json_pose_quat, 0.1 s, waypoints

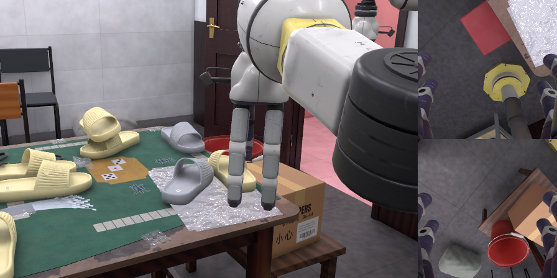R 448 -753 195, 0 0 -100, 0 100 0, 202, tips 29 -117 235, 29 116 235, -29 116 235, -29 -116 235. L 569 363 177, 0 0 -100, 19 -98 0, 202, tips 29 117 235, 29 -117 234, -29 -117 234, -29 117 234. Camera 363 1195 517, 33 -89 -31, -94 -35 2
{"right": {"position": [0.448, -0.753, 0.195], "rotation": [0.000, 0.000, 1.000, 0.000], "gripper": 0.202, "thumb": [0.029, -0.117, 0.235], "index": [0.029, 0.116, 0.235], "middle": [-0.029, 0.116, 0.235], "ring": [-0.029, -0.116, 0.235]}, "left": {"position": [0.569, 0.363, 0.177], "rotation": [0.000, 0.995, 0.095, 0.000], "gripper": 0.202, "thumb": [0.029, 0.117, 0.235], "index": [0.029, -0.117, 0.234], "middle": [-0.029, -0.117, 0.234], "ring": [-0.029, 0.117, 0.234]}}

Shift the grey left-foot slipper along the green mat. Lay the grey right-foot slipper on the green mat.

{"right": {"position": [0.452, -0.750, 0.195], "gripper": 0.190, "thumb": [0.029, -0.105, 0.235], "index": [0.029, 0.104, 0.235], "middle": [-0.029, 0.104, 0.235], "ring": [-0.029, -0.104, 0.235]}, "left": {"position": [0.573, 0.359, 0.176], "gripper": 0.191, "thumb": [0.029, 0.105, 0.235], "index": [0.029, -0.105, 0.234], "middle": [-0.029, -0.105, 0.234], "ring": [-0.029, 0.105, 0.234]}}
